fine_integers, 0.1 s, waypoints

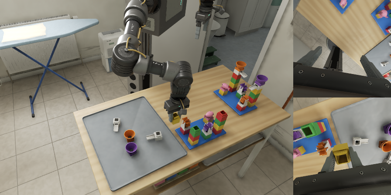R 406 -476 171, -1 1 -100, -56 -83 0, 37. L 317 -12 411, 0 0 -100, 0 -100 0, 110. Base. Camera 657 -1144 953, -39 62 -68, 85 53 1
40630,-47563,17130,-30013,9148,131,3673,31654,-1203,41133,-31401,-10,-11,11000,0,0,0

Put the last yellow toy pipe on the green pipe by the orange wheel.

49988,-44807,17726,-30199,8587,1,2683,31666,-1148,41153,-31410,-8,1,11000,5,-4,-2
